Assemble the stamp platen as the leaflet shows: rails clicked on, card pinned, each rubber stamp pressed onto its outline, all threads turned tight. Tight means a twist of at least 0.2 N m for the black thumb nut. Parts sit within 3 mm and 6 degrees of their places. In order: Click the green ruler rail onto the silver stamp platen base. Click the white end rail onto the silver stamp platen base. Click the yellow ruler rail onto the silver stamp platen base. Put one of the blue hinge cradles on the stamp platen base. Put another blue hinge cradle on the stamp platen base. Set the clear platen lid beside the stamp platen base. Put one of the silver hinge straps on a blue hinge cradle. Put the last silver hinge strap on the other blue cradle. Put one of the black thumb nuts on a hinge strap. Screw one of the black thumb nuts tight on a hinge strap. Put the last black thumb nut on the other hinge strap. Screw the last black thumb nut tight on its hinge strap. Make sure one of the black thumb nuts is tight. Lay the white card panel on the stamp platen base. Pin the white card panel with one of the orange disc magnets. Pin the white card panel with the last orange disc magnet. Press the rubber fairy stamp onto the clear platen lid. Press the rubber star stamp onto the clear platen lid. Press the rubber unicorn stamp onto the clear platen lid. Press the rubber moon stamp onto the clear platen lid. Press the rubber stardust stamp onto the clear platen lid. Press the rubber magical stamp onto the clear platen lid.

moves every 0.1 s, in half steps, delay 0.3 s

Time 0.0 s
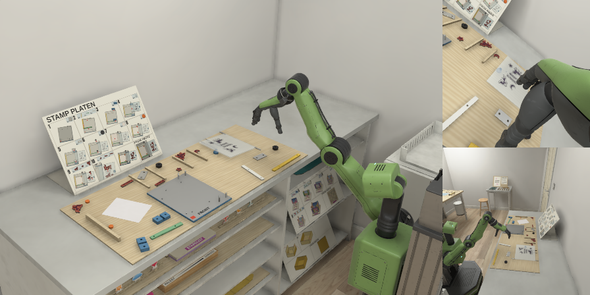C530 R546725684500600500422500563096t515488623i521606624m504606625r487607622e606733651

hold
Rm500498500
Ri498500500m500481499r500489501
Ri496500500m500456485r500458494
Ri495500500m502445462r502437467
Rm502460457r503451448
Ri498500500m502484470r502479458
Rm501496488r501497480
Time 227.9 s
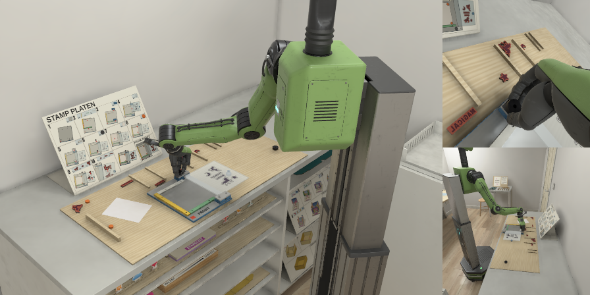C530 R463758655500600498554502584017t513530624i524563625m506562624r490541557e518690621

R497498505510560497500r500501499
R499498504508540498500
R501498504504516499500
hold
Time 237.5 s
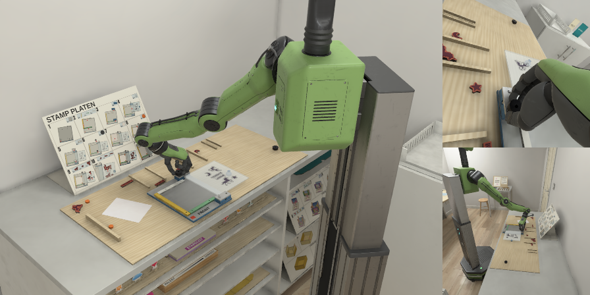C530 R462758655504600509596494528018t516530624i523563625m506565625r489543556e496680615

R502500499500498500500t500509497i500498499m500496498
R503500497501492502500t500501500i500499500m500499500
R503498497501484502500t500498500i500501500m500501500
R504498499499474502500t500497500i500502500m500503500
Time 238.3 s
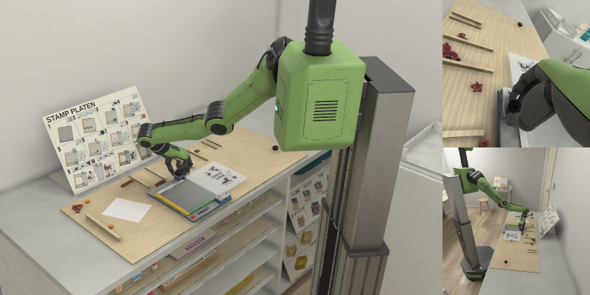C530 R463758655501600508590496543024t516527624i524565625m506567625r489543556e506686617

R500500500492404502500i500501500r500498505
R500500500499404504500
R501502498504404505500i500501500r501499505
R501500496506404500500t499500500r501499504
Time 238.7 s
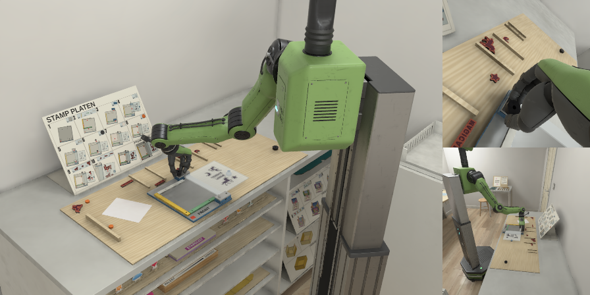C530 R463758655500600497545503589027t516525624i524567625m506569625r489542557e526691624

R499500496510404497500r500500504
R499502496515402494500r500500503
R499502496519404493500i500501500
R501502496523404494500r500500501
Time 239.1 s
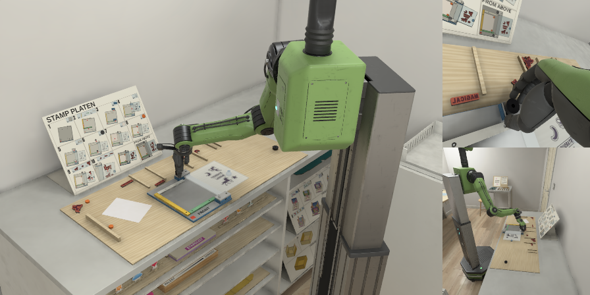C530 R464758655501600500474500597028t515525624i524568625m506569625r490540563e544688632

R501502496520422497500
R501502498510460499500
hold
hold
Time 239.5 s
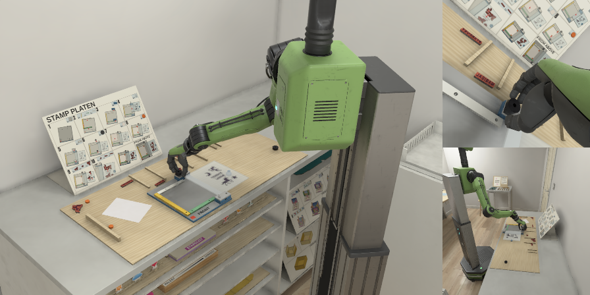C530 R464758655501599516417492555028t515525624i524569625m506569625r490540565e553683638

hold
R501502502499504498500t500505500i500497500m500495500
R498502501
R498502501500504500500i500497500m500495500
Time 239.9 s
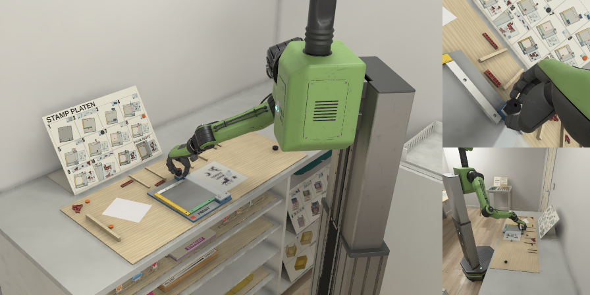C530 R464758655499598518412491546029t515525624i524569625m506569625r490540566e553682639

R498500501498508501500t500504500i500502500m500501500
R498500501494518502500t500502499i499500500m500498499
R498498501490530503500t501508497i499497499m500495498r500500499
R499498502485558504500t502514495i499493498m500492497r500500497
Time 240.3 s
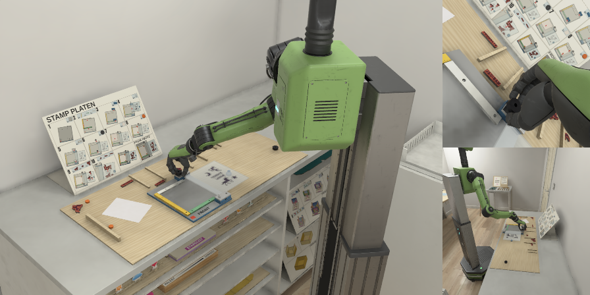C530 R463759655501598518413492549021t515529624i524567625m506565626r490540566e552683638

R497498505481584505500t502516495i499493498m500492497
R497498505481594507500t502513497i499494499m500494498r500500497
R499498504484598509500t502515496r500500497
R499498504489598505500
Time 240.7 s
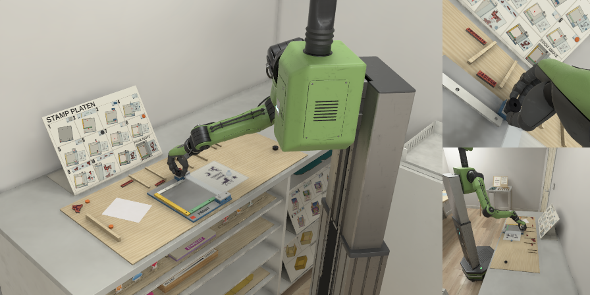C530 R463759655502600508435496575018t515531623i523566624m506563625r490540564e547687634

R499498504494598500500t503516495r500501497
R499500504496598495500
R499500504500598494500
R499500504505598496500t504517495r500501498
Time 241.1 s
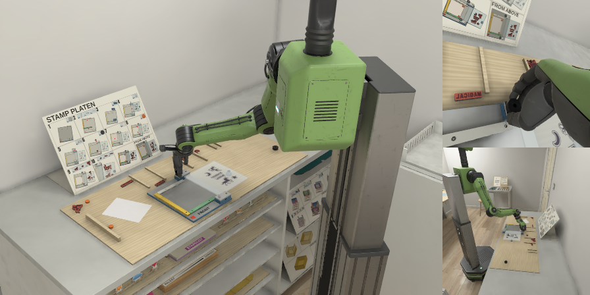C530 R463759655499600497501503600018t514530624i523564625m507562624r490541560e534691627

R501500502512596499500
R501500502514582498500
R499500502512568497500t505517495r500501498
R499500504511562495500
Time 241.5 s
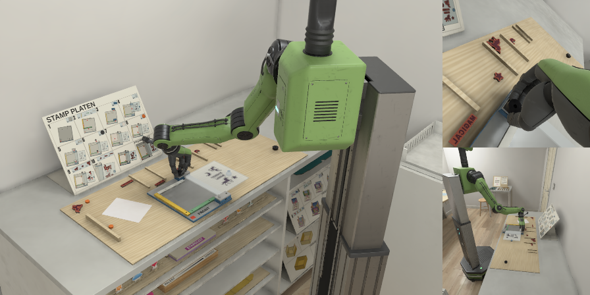C530 R463759655499600500568501574018t513530624i523564624m507563624r490542558e513689619

R501498504507542496500
hold
hold
Rt506515495m499493497
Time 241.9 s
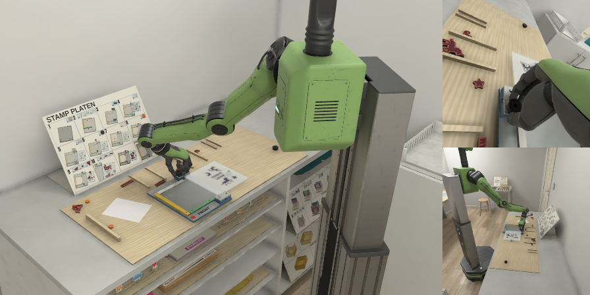C530 R463759655504600508595494532018t513531624i523565625m507563625r490543555e496680615

Rt505513496m499494498
R504500505502496501500t502506498i500498499m500498499
R503498503502492501500t499500500i500501500m501501500
R505498503501482502500t499498500i500502500m501502500
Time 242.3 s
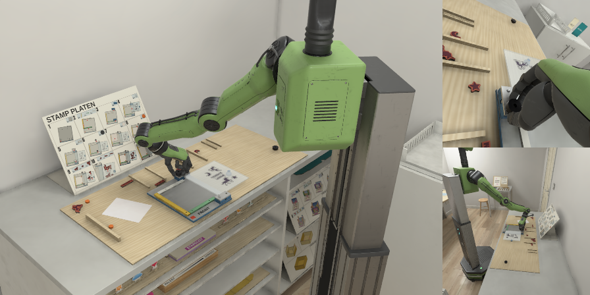C530 R463758655504600508595494529018t514531624i523565625m506563625r490543555e495680615

R503500503497470503500t500498500i500503500m500504500
R503500503488446501500t500498500m500503500
R503500503484420500500i500500501
R503500503484406500500i500499500
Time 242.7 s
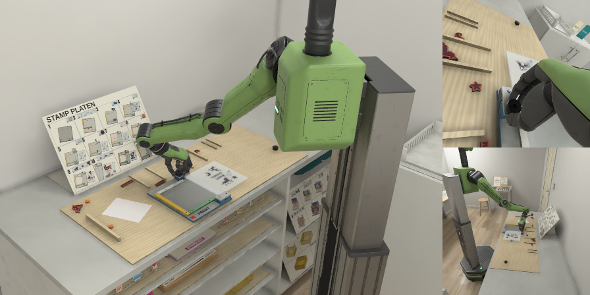C530 R463758655502600509592495538023t513527624i523566625m507565625r490543555e503685616

R502500501488402501500
R502502499495402504500t500501499
R499502498500404506500
R499500498503404503500
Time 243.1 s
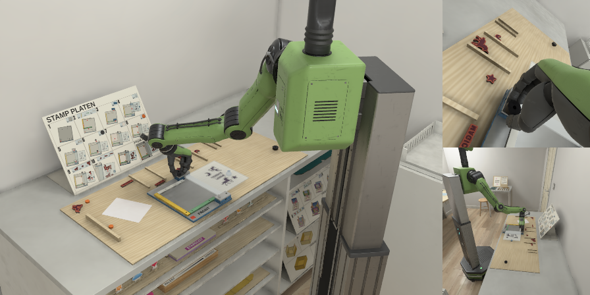C530 R463758655500600498554502584027t513526624i523567625m507568625r490543555e523691623

R499500498508404500500
R499502496512404497500t501499500i500501500m500501500r500498504
R499502496515404494500t501498501r500499505
R499502496521404492500r500499505
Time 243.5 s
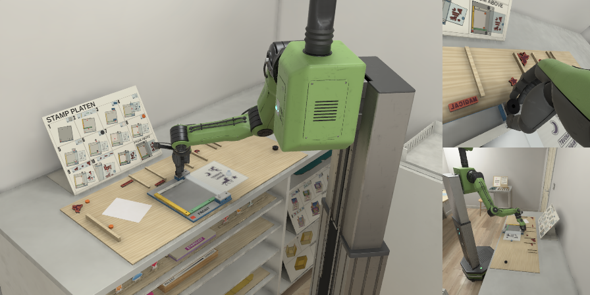C530 R464758655500600499485501599025t513527623i523567625m507568625r490543555e542689631

R501502496523406494500r500499504
R501502496516436498500r500499502
R501502498506474500500
hold
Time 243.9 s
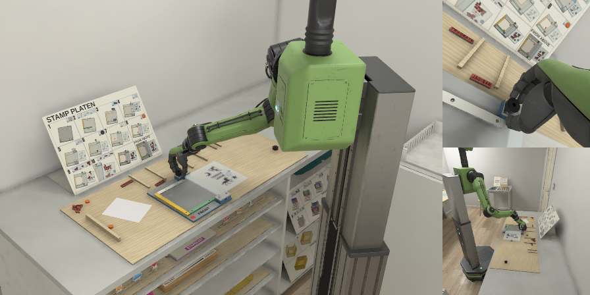C530 R464758655502599513423494563028t514525624i523568625m507569625r490542561e552683638

hold
R498500501500504500500t501505500i500497500m500496500r500499504
R498500501499506498500
R498500501499506498500t501505500i500497500m500496500r500500503
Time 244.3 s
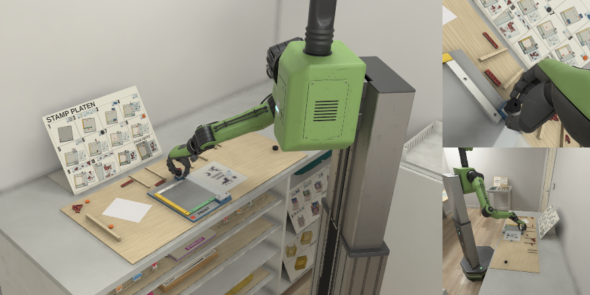C530 R464759655500598518412491546029t514525624i523568625m507569625r490541562e553682639

R498500501498508501500t500504500i500502500m500501500
R498500501494516502500t501500500i500501500m500499500
R499500502492530502500t501506498i500497500m500497499r500500499
R497498505485558504500t501512496i499493499m499493498r500500497
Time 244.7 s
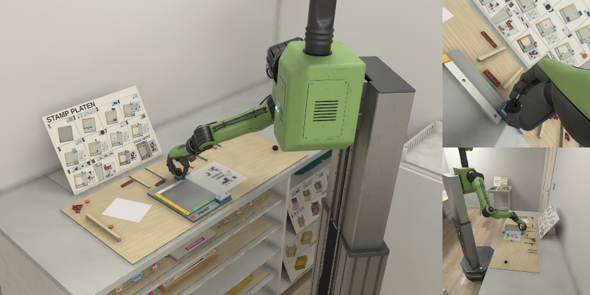C530 R463759655501598518413492549022t515529624i523566625m507566625r490540566e552683638

R497498505479584506500t502517495i499492498m499492497
R497498505481594507500r500500497
R497498505484598509500t503517495i499493498r500500497
R497498505489598505500
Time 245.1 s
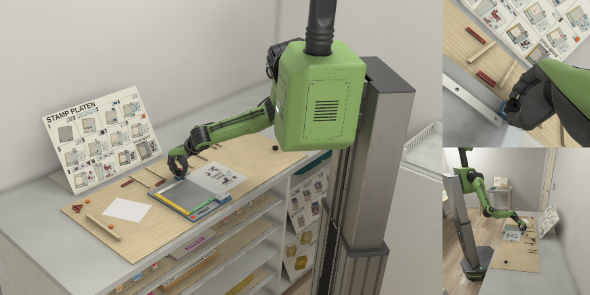C530 R463759655503600508434496575019t514530624i523565625m506563625r490540564e547687634

R497498505494598500500r500500497
R497498505497598497500m500496499
R497498505500598494500r500501497
R502500506505598495500t506518495
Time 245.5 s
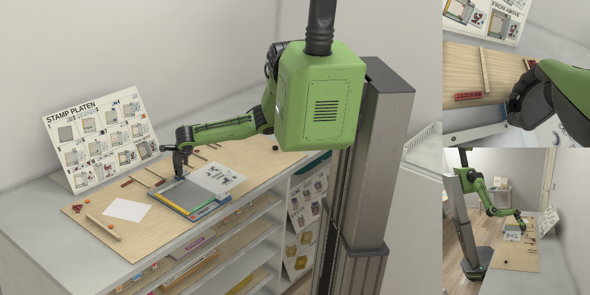C530 R463759655499600497501503600018t513530624i523564625m506562624r490540561e533691626

R505500503512596497500t507518495i498495499m500493498r500501498
R506500500512582497500
R501500502509564495500
R501500504507556496500t503516495i499495498r500501499
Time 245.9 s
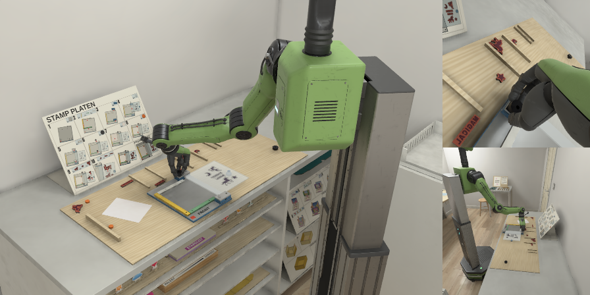C530 R462759656500600499567501574017t512530624i524561624m506564625r490541557e512689619

R503500503505544496500
R503500503504522499500
hold
R505500503500500500500
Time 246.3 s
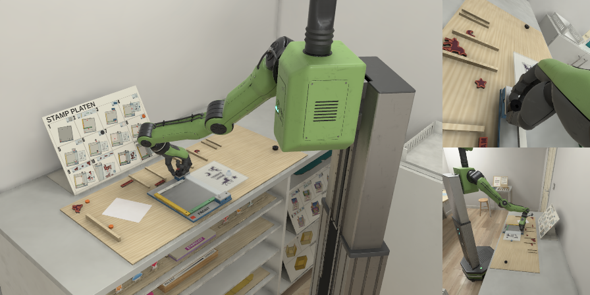C530 R462759656504600506594494534017t515531624i523563625m505565625r490542556e494679615

hold
hold
R502498501502494501500t501509497i500497499m500495498
R503496497505488503500t500501500i500499500m500499500
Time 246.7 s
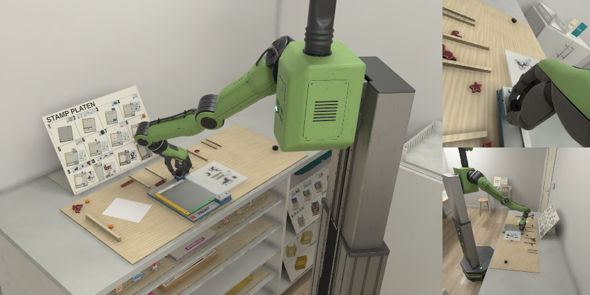C530 R462759655504600506596494529017t515531624i523563625m505564625r490543556e493678615

R503496497503478503500t500499500i500501500m500501500
R504498499497466503500t500498500i500503500m500503500
R502498501488440501500t499497500i500504500m500504500
R502500501484416500500i500503500
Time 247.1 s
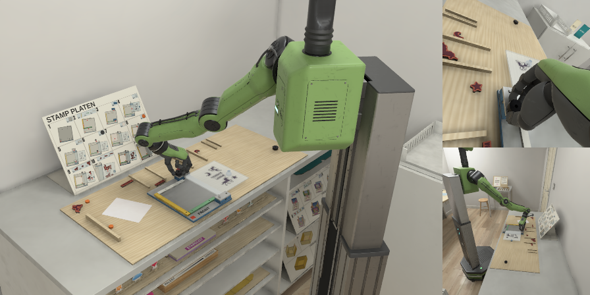C530 R462758655503600508594494534020t515529624i524564625m505565626r490543556e500683616

R502500501485404500500i499500500
R500500500490404503500t500499500i500499500r500500501
R500500500497404505500i500499500
R499502498502404506500
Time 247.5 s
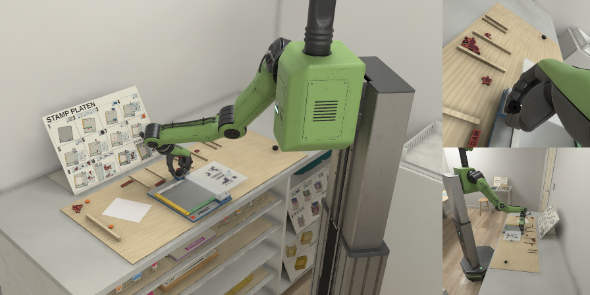C530 R463758655500600500566500575027t515526624i524567625m505569626r490543556e519690621

R499502496504404501500i500501500r500499503
R498500494508410498500
R499500496506444498500t500499500m501500500r500499505
R499502498502480501500r500499505
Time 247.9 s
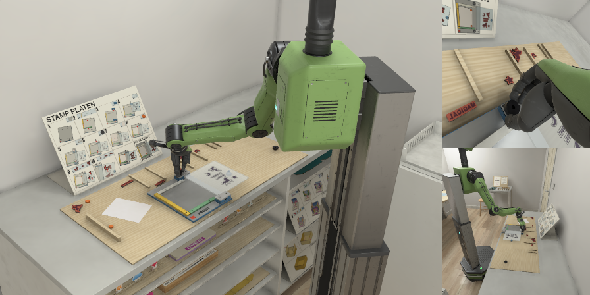C530 R463758655499600497499503600027t515526624i524566625m505569626r490542557e538690629

hold
Ri500501501r500499503
hold
Rr500500502
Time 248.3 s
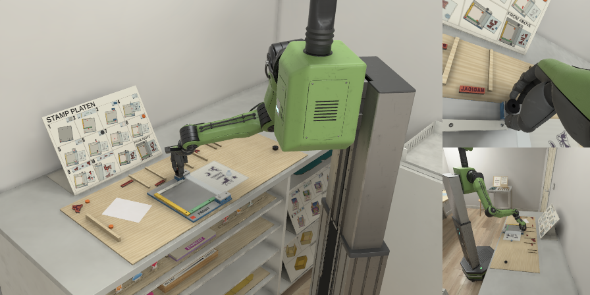C530 R463758655501600501465500594028t515525624i524567625m506569626r490541563e544688632

R500500500500502500500t500505500i500494500m500494500
R499500502500506500500
R499500502500506500500t500505500i500493500m500494500
R500502500500504500500t500500499i500499500m500494500
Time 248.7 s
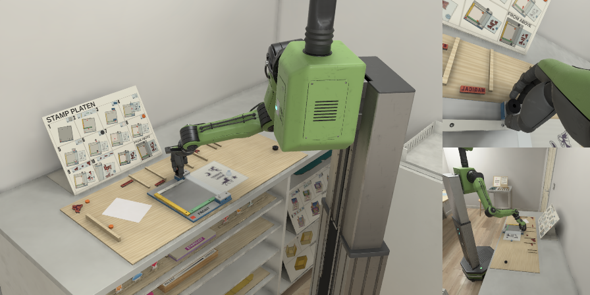C530 R463758655500600501465500594028t515525624i524568626m506569626r490540565e544688632

Rt501506498i499496498m500497498
Rt502518495i498491497m500492496r500500498
Rt503527491i498485495m499488494r500500497
Rt503529489i498484495m499487494r500500497
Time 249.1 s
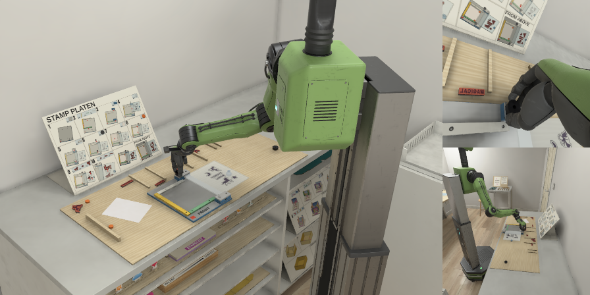C530 R463758655500600500469500595020t515528624i524564626m506562627r490540566e543689631

Rt503529489m499486494r500500497
Ri497484494r500500497
Rr500500497
Rr500501497
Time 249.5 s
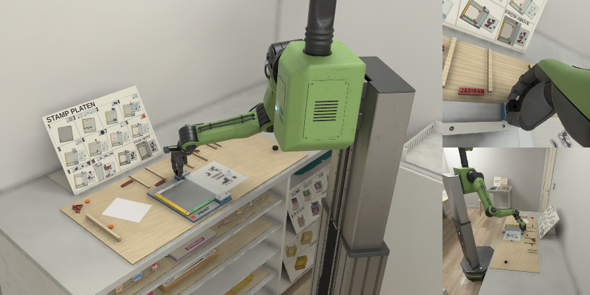C530 R463758655500600500469500595016t515530624i525562626m505561625r490540562e543689631

hold
Rr500501497
hold
hold
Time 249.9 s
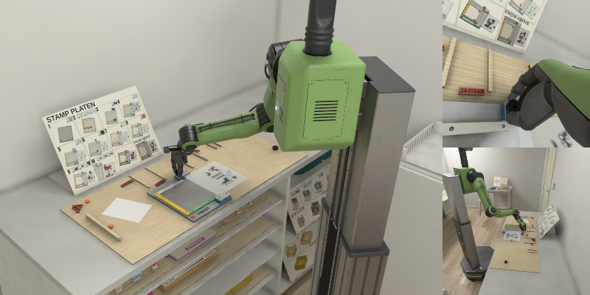C530 R463758655500600500469500595016t515530624i524562625m505561625r490541559e543689631

R500500500498510501500r500501499
R500500500497520503500
R500500500497524503500
R500500500498526501500
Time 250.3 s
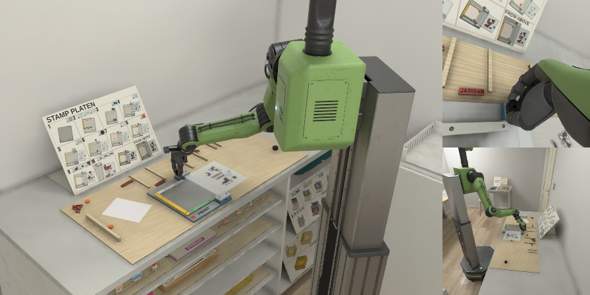C530 R463758655500600500471500596016t515530624i524562625m505561625r490542556e542689631

R500500500498526501500
R500500500498524501500
R500500500498524499500
R500500500498524499500
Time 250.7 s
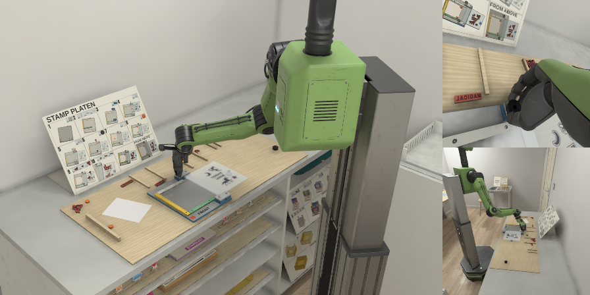C530 R463758655498600498492502600016t514530624i524562625m505561625r490543556e539690629

R500500500499524498500
R500500500499524498500
R500500500499526498500
R500500500499526498500
